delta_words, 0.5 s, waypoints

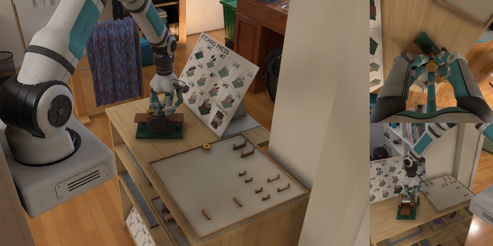R -75 717 1177, 0 100 0, -100 0 9, 32, tips 0 -24 146, 22 -7 146, 14 19 146, -15 20 146, -23 -8 146. Base. Camera 842, 0 55 83, 100 1 0

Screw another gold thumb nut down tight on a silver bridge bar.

R right 1 near 1 ccw 57t500500500i500500500m500500500r500500500l500500500
